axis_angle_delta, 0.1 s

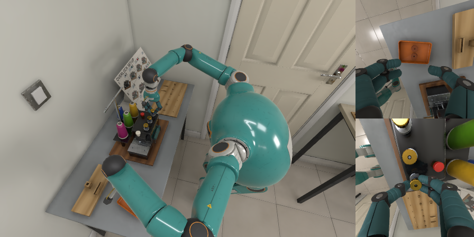R 498 -20 185, 1 -1 -100, 100 -8 1, 15, tips 0 -16 145, 12 16 146, -12 17 146. L 422 433 170, 1 1 -100, 98 -21 0, 50, tips 0 34 131, 12 -33 132, -12 -33 132. Base. Camera 179 618 918, 17 -64 -75, -95 -30 4

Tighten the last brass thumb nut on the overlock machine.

right position: 0.1 0.0 0.0; rotation: 0.00 0.00 -1.00 27.5; gripper: 0.0; thumb: 0.0 1.5 -0.7; index: 0.0 -1.0 -0.4; middle: 0.0 -1.2 -0.4
left position: 0.0 0.0 0.0; gripper: 4.9; thumb: 0.0 0.0 0.0; index: 0.0 0.0 0.0; middle: 0.0 0.0 -0.1
